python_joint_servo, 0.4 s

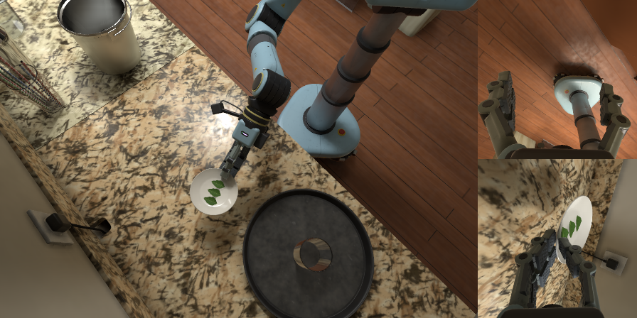R joints 20 33 97 7 -72 -60, 598 -513 132, 67 -39 -63, 56 -28 78, 4. L joints 50 0 60 0 -109 0, 614 240 73, 0 0 -100, 0 -100 0, 104. Torso joints 535. Camera 787 -495 773, -34 2 -94, -5 100 4
right.servo_j([0.340, 0.577, 1.700, 0.118, -1.248, -1.039])
right.gripper.move(0.004)
left.servo_j([0.878, -0.001, 1.039, -0.002, -1.904, 0.000])
left.gripper.move(0.104)
torso.move(0.535)

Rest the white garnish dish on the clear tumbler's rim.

right.servo_j([0.449, 0.359, 1.651, 0.091, -1.217, -1.298])
right.gripper.move(0.000)
left.servo_j([0.878, -0.001, 1.040, -0.001, -1.904, 0.000])
